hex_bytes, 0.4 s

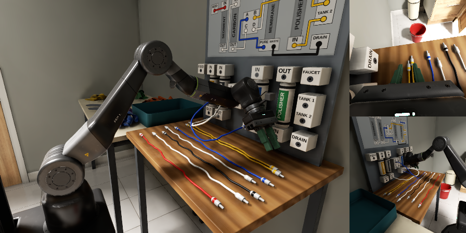R 324 289 607, 28 77 -58, -90 0 -43, 26. Base. Camera 1171, 0 29 96, 100 1 0

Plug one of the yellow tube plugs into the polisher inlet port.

81F8078CF7AA7FE86BC29800800800
